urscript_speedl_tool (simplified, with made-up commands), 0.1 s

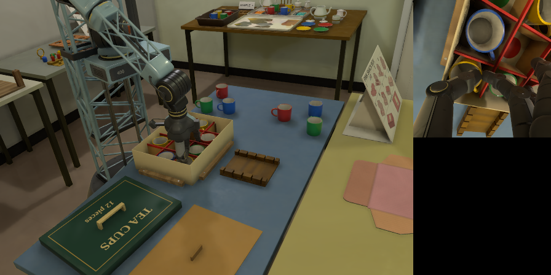R -130 690 1018, 1 99 15, 14 -15 98, 0, tips 0 -13 175, 30 94 176, 0 8 176, -30 94 176. Base. Camera 767, -4 52 85, 100 8 0

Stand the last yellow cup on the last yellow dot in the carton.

speedl(in_tool([0.000, 0.000, 0.000, 0.00, 0.00, 0.00]), a=5)
rq_move(255)
set_thumb([0.000, 0.000, 0.000])
set_index([0.000, 0.000, 0.000])
set_middle([0.000, 0.011, 0.001])
set_ring([0.000, 0.000, 0.000])
set_base([0.000, 0.000, 0.00])
